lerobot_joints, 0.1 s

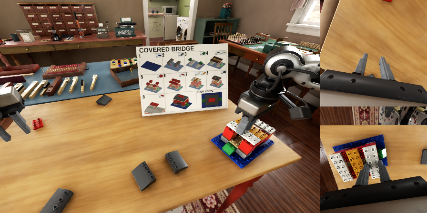R joints 100 87 -94 125 -86 95 24, 323 -357 98, 0 0 -100, -24 97 0, 25. L joints 85 54 -72 93 -93 103 61, 473 296 122, 0 0 -100, 40 -92 0, 33. Torso joints 303. Base. Camera 123 -24 408, 76 -22 -62, -28 -96 0
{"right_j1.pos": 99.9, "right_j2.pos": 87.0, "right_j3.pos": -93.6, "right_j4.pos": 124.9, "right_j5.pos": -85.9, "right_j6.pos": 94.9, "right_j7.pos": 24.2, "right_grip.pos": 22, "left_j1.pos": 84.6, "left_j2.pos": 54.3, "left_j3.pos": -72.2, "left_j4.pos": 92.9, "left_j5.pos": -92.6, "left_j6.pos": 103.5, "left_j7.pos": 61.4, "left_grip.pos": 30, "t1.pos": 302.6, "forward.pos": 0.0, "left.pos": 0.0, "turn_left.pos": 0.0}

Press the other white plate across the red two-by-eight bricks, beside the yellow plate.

{"right_j1.pos": 99.5, "right_j2.pos": 87.0, "right_j3.pos": -93.8, "right_j4.pos": 124.9, "right_j5.pos": -86.3, "right_j6.pos": 94.4, "right_j7.pos": 24.1, "right_grip.pos": 14, "left_j1.pos": 84.6, "left_j2.pos": 54.3, "left_j3.pos": -72.3, "left_j4.pos": 92.9, "left_j5.pos": -92.6, "left_j6.pos": 103.5, "left_j7.pos": 61.4, "left_grip.pos": 30, "t1.pos": 302.6, "forward.pos": 0.0, "left.pos": 0.0, "turn_left.pos": 0.0}
